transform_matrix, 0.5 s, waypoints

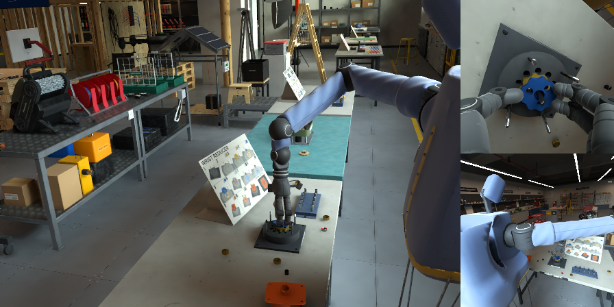R 589 -294 63, -5 22 -97, -37 90 23, 46, tips 0 -34 160, 15 34 161, -15 35 161. Base. Camera 282 1134 871, 31 -89 -33, -95 -31 -5
matrix: -0.929 -0.367 -0.045 0.589 -0.367 0.903 0.224 -0.294 -0.041 0.225 -0.973 0.063; gripper: 0.046; thumb: 0.000 -0.034 0.160; index: 0.015 0.034 0.161; middle: -0.015 0.035 0.161
base: 0.000 0.000 0.000

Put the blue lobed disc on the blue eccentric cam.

matrix: -0.929 -0.367 -0.044 0.588 -0.369 0.911 0.184 -0.292 -0.027 0.187 -0.982 0.061; gripper: 0.032; thumb: 0.000 -0.017 0.151; index: 0.015 0.022 0.157; middle: -0.015 0.020 0.155
